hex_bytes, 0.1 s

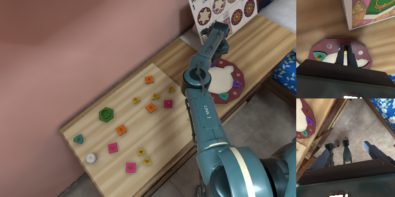R 527 615 356, 0 100 0, 100 0 5, 110. L 220 816 583, 1 100 0, 98 -1 20, 11. Base. Camera 1668, -10 89 44, 99 11 0

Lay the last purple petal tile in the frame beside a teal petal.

800800800800800800000800800800800800800EDA800800800
